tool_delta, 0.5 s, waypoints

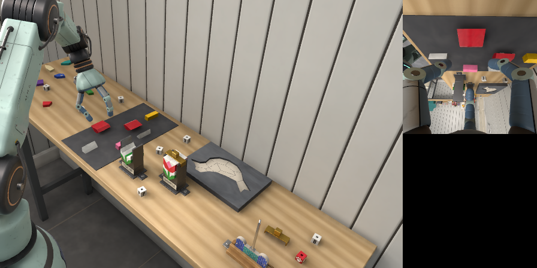R -275 733 1037, 37 87 -34, 90 -25 35, 74, tips 0 -45 146, 39 23 147, -39 23 147. Base. Camera 820, 5 61 79, 100 -8 0

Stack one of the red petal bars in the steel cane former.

R516493509496494499499t500500500i500500500m500500500 B500500500
